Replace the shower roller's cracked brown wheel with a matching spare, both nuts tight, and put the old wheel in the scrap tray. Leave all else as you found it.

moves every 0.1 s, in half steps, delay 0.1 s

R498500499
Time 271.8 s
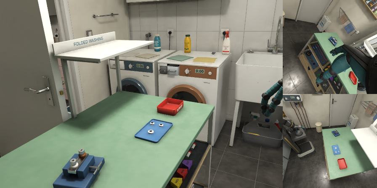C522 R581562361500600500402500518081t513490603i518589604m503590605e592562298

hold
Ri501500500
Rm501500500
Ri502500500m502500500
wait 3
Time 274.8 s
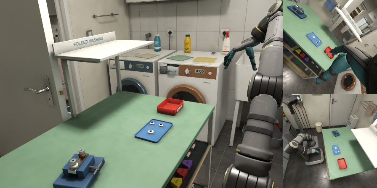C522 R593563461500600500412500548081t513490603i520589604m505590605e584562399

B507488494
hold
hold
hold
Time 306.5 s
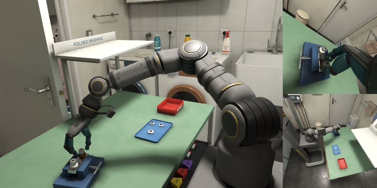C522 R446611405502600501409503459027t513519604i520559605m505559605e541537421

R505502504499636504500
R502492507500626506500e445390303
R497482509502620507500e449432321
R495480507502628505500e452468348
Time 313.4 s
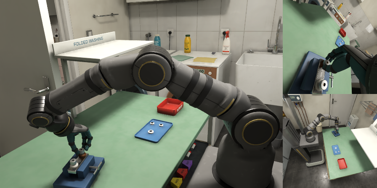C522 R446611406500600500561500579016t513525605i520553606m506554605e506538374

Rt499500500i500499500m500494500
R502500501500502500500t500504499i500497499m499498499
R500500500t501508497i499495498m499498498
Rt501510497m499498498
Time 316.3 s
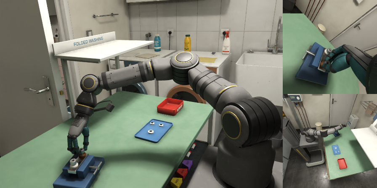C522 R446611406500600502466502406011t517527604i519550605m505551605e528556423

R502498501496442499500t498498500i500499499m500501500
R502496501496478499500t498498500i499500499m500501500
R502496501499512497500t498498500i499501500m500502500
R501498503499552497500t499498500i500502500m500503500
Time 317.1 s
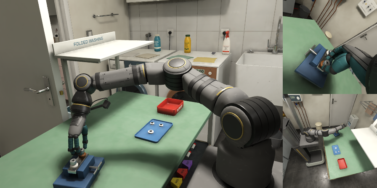C522 R446610406501600502453502412026t515519605i520558605m505558605e535551425

R504500500497652501500t499500500
R505504498497648501500
R506506500499640502500t499501500
R503500503500630504500e452368312
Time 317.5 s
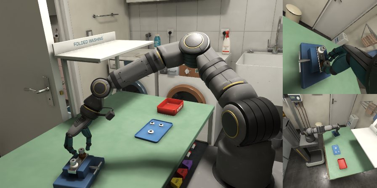C522 R446611405502600501404503471028t513519605i520559606m505559605e539527413

R500490506500620504500
R497482508502616507500e451442326
R495480507502618507500
R496482505504626506500
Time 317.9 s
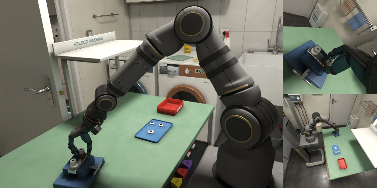C522 R447612405503600499406503535027t513520605i520559606m505560605e531516386

R493486506505636504500
R494490504506644502500
R497492503506650502500
R500496500504654500500
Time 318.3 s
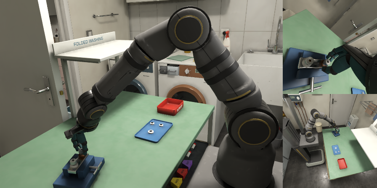C522 R446611406501600498443502582027t513520605i520559606m505559605e526517376

R501498498504654500500
R501500496503652499500t500501500i500498500m500499500
R502500494501630496500t500505500i500494500m500495500
R502500494501598498500
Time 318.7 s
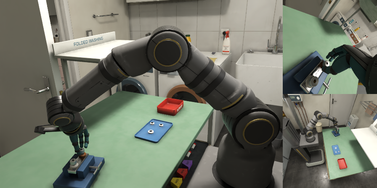C522 R446610406499600500531501595026t513520605i520558606m505559605e510531372

R501500496499562497500t500505500i500494500m500495500
R503500499t500504500i500494500m500495500
Rt500504500i500494500m500495500
Rt500499500i499499499m500495500
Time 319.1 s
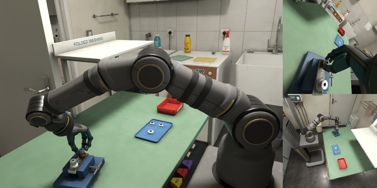C522 R446610406500600500562500578014t513525605i521552606m505552605e506538373

Rt500502500i499496499m500499500
Rt500506498i499495498m500499499
Rt501511497i499493498m500497498
R500500500500488500500t501513496i498492498m500496498
R500498500500474500500m500496498
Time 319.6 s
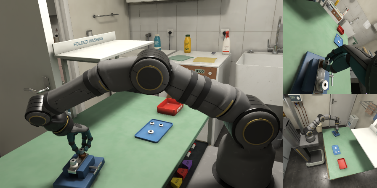C522 R446610406500600500563500578012t513526604i521551606m505551605e506538373

R501498503500440500500t501510497
R501498503500404500500t501507498i499493498m500498499e555426495
R501498503500374500500
R502498501500358500500t501508498
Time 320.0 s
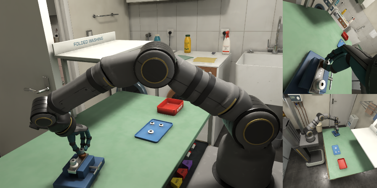C522 R446610406500600500542500591012t513526604i520551606m505550605e509532372

R500500500500350500500t501510497m500497499
R501500498500348500500t501512497
R503500499498350499500
R503502497498354499500
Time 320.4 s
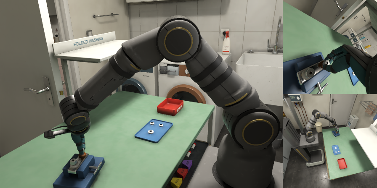C522 R446610406501600500466500594012t513526604i521550606m505550605e522520373

R503502499498362499500i498493498
R503502499497376501500i498492497m500495498
R502502501497386501500
R500504500497390501500e557550670
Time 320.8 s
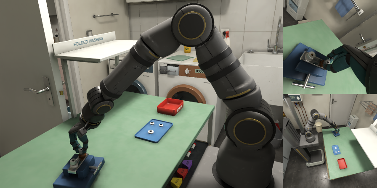C522 R446611406502600500407502538011t512528604i521552606m505552605e533516389

R500500500497382503500
R500494500495374502500
R499488504492362504500
R498488506492356504500
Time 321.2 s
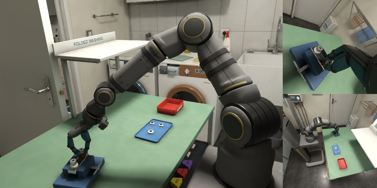C522 R446612405503600502403503476011t511528604i520548605m505553606e540532417

R498490506492350504500t503510497i499496499m500492497
R500492506493350502500
R500494504494358500500
R501496503494376500500t498507498i500497499m500497499
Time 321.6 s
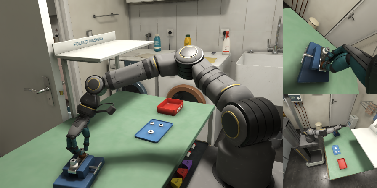C522 R446611405501600502441502419011t516526605i520548605m505551605e536550426

R502498501494408498500t498501500i500499500m500499500
R502498501496442499500t498499500i500500499m500501500
R502496501498478499500t498498500m500502500
R500496500498512499500t499498500i499501500m500502500
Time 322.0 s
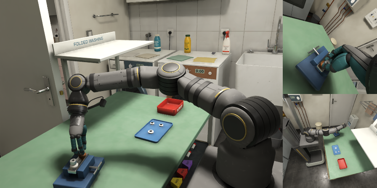C522 R446611406499600500496500400013t517525605i521550606m506552606e521559419

R499498502501552498500t499498500i499502500m500503500
R501500503501588498500t498494500i500509500m500507500
R501500503500620500500i500510499
R504500501500638500500t498497500i500508500m500504500e608412525
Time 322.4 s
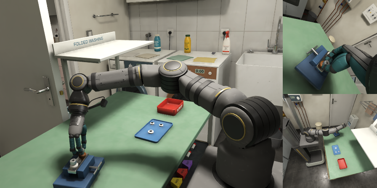C522 R446610406500600501477501403020t515522605i520553605m506555606e526556422

R503498499497650501500t498500499i500503500
R503500497497652501500i500500501
R503504497497648501500i500499500
R504506500499640502500
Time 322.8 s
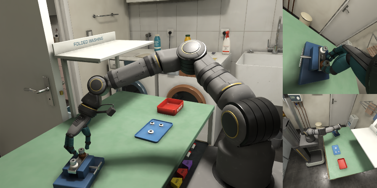C522 R446610406502600502417502445028t513519604i520560605m506559606e540540423

R503500503500630504500
R502490507502618505500e448404310
R497480508502612507500e455442332
R497480508502616507500e458472359
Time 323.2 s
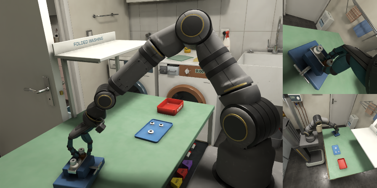C522 R447613405503600500402503520028t513519604i520559605m506560606e533517391

R495484507502624505500e457494380
R493486506505634504500e450512405
R494488504505644504500e440530431
R495490502506650502500
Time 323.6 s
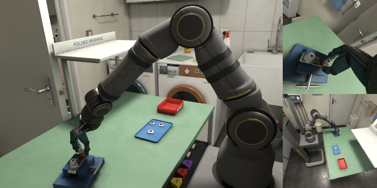C522 R447611406502600498427503569027t513519604i520559605m506560606e528516378

R498494499506654500500
R501496498504654500500
R501498496503652499500m500499499
R502500494503632499500t500504500i500495500m500494499
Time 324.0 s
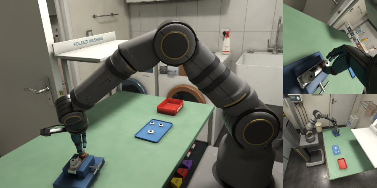C522 R446610406500600499499501600027t513519604i520559605m506560606e517524372

R502500494501602498500m500495500
R501500496501566498500t500504500i500495500m500496500
Rt500503500i500495500m500496500
Rt500503500i500495500m500495500
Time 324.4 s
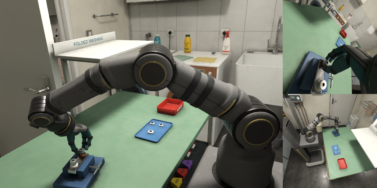C522 R446610406500600500560500580018t513523604i520554605m506554605e506538372

Rt500503500i500495500
Rt500504500i500501500m499500500
Rt500502499i499498499m500499499
Rt500506498i499496498m500497498
R502500501498490499500t501509497i499493498m500494498
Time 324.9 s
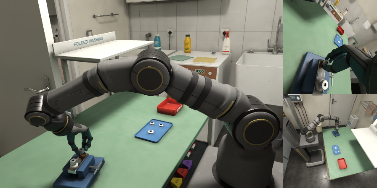C522 R446610406500600500563500578014t513525604i520552606m505552605e505538373

R502500501498476499500i499493498
R502498501500450500500
R499498502500426500500
R500498500500406500500t500505499i499496499m500498499
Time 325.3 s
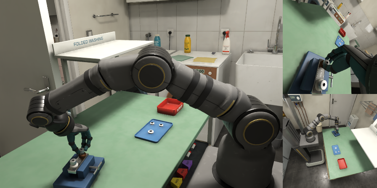C522 R446610406500600500554500584012t513526604i520551605m505550605e507536372

R500500500500396500500
R500500500500392500500t499506498
R500500500500390500500t499508498i499495499m500497499
R500500500500390500500t500509498
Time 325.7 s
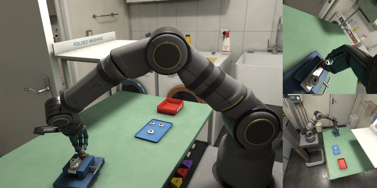C522 R446610406500600500498500600012t513526604i520551605m505550605e518523371

R502500501498390499500i499494498m500496498
R502500501498392499500
R502500501497392501500t500509497
R501500498497392501500
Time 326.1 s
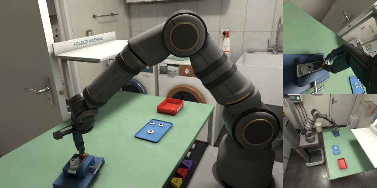C522 R446610406501600500443500582012t513526604i520551605m505550605e526516375

R503502499497392501500
R503502499500394500500
R503502499500396500500e549522639
R501502498499396502500t501506498m500494498e553546662
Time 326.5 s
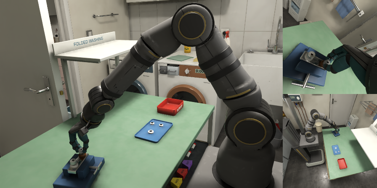C522 R446611406502600500407501537012t512528603i520552605m505552605e533516388

R500500500497394501500
R500496500495392502500
R499492502495390502500
R499490502495390502500
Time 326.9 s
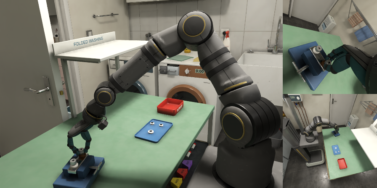C522 R446611405502600502402502481012t512527603i520550605m506552605e540529414

R501492503495390502500
R501494503495390502500
R501496503496390500500t502509498i500497499
R501496503496390500500
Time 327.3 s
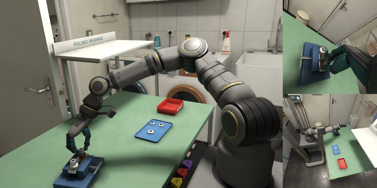C522 R446611406500600501429501430012t513526604i520550605m506551605e538548425

R502496501498390499500
R502496501498398499500
R503494499498414499500
R503490499498440499500t499509498i499495499
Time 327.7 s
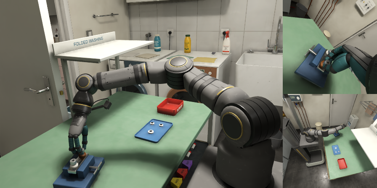C522 R446611406500600500472500404012t514526604i520551605m506551605e528556423

R503486499500470500500
R503478499502496501500
R502472501502516501500
R502468501500524500500
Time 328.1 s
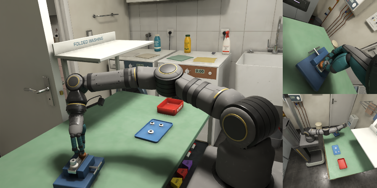C522 R446609406500600500496500400012t514526605i520550605m506551605e522557419

R502474501500524500500i499496499m499495499
R500482500500518500500t500504499i499497499
R500490500t499495502i501502501m500502502
Rt499498502i501499501m500498501
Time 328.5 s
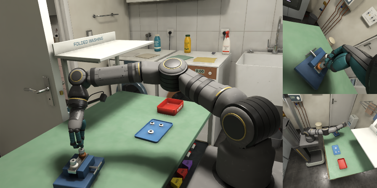C522 R446605406500600500485500401000t513535602i519545604m505545604e524555420

Rm501498501
Rt500502501i500496501m500496501
Rt500504500i500497500m500497500
Rt500504500
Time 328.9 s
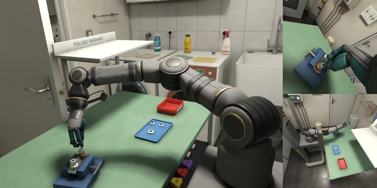C522 R446605406500600500483500402000t512533604i520544606m505543605e525555421

Rt500503499i499497499m500498499
R500500500500502500500t501507497i499496498m500496498
R500498500500512500500t501505498i499497499m500497499
R500498500500524500500t501503499
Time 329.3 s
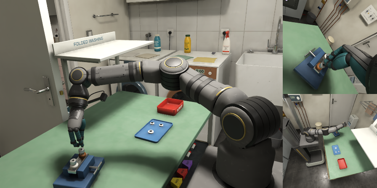C522 R446605406500600500481500402000t513535604i520542605m506542605e525554421

R502498501500544500500t500501500i499500500m500500499
R502500501500560500500t500498500i500503500m500503500
R502498501500574500500t500496500i501506500m500506500
R502498501499582502500t500497500i500505500m500504500
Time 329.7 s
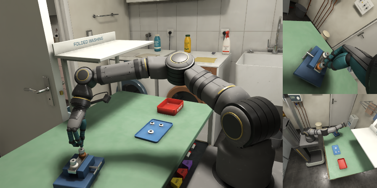C522 R446605406501600501455501411000t513533604i520544605m506545605e532550424

R502498501499586502500t500496500i500505500m500505500
R502498501499588502500t500497500i500504500
R500498500499588502500t500497500m500503500
R500498500500590500500t500497500i500503500m500503500
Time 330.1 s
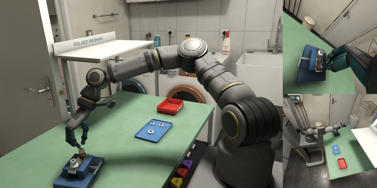C522 R446604406500600501424501436007t512530604i520549605m506549605e540542423

R500500500500590500500
R500500500500590500500t500497500i500503500m500503500
R502500501499588502500
R502498501499588502500t500497500i500502500m500502500
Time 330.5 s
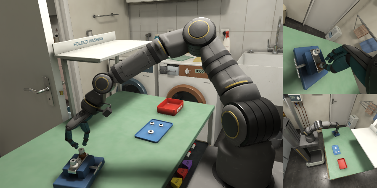C522 R446605405501600500401501484014t512526604i520553605m506553605e541523409

R501496503499590502500
R499492502501590503500t500498500i500502500m500502500
R499488504501590503500e463466369
R497486503501590503500t500498500i500503500m500503500e468482390
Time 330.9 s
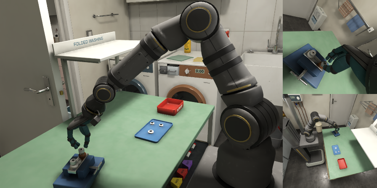C522 R447605405501600499405501531018t512524604i520555605m506555605e535514388

R499488504501590503500e470496414
R497492503504590501500t501497500i500502500m500502500e467506434
R499494504504590500500
R499496504504590500500t500497500i500502500m500502500
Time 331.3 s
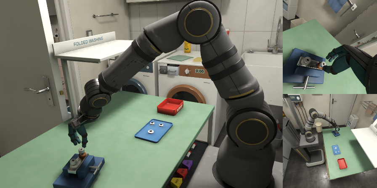C522 R446604405500600498426501567022t513522604i520557605m506557605e532513378

R499498502503586499500
R500500500503580499500
R500500500503564499500
R500500500503546499500
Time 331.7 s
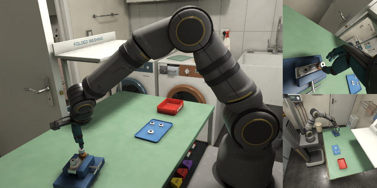C522 R446604406500600499467501594026t513520604i520559605m506559605e525517373

hold
R502500501500514500500
hold
R501500503500502500500
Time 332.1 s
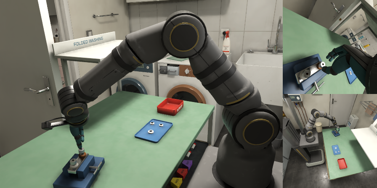C522 R446604405500600500478500598026t512520604i520559605m506559605e523519372

hold
hold
R499514502
R500528500t500502500i500498500m500498500
R500538500t500504500i500496500m500496500
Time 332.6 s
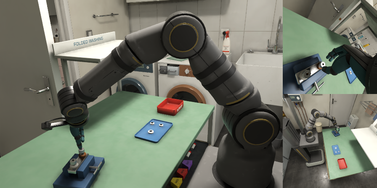C522 R446605406500600500478500598026t512520604i520559605m506559605e523519372

R500538500t500504500m500496500
R501526503t500504500i500496500m500495500
Rt500503500i500496500m500495500
R501504503t500503500i500496500m500495500
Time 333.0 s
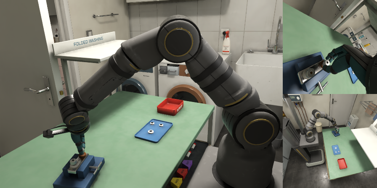C522 R446610406500600500478500598016t513525604i520553605m506553605e520521372

Rt500503500i500496500m500501500
Rt500501500i500499500m500499500
Rt500504499i499498499m499497499
Rt501508498i499496499m499494498
Rt501506498i499497499m500496498
R500500500t501506498i499496499m500495498
hold
Rt501507499
